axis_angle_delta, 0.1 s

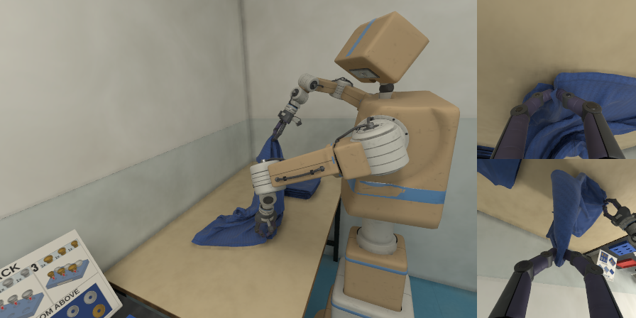R 478 -255 393, 47 33 -82, -58 82 0, 0, tips 0 -3 147, 0 12 147. L 426 26 31, 19 -21 -96, 77 64 1, 0, tips 0 6 147, 0 -11 147. Base. Camera 32 858 692, 48 -82 -31, -87 -48 -9

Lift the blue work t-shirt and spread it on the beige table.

right position: 0.3 -0.1 0.4; rotation: 0.14 0.09 -0.99 0.4; thumb: 0.0 2.6 -1.7; index: 0.0 -3.7 -2.3
left position: 0.2 0.4 2.3; rotation: 0.01 -0.41 -0.91 1.6; gripper: 0.0; thumb: 0.0 -2.5 -1.5; index: 0.0 3.7 -2.3
